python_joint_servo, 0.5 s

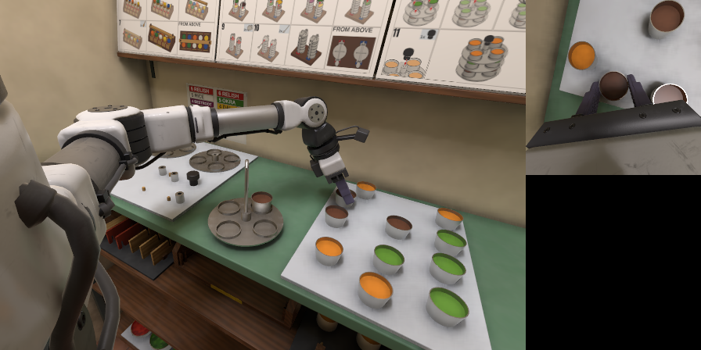R joints -51 85 88 91 80 63 29, 840 -56 42, 22 -49 -85, -91 -41 0, 48. Torso joints 628. Camera 274 -114 364, 78 40 -48, 48 -88 5
arm.servo_j([-0.893, 1.486, 1.533, 1.595, 1.393, 1.106, 0.502])
arm.gripper.move(0.048)
torso.move(0.628)

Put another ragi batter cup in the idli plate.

arm.servo_j([-0.990, 1.526, 1.476, 1.647, 1.328, 1.177, 0.546])
arm.gripper.move(0.040)
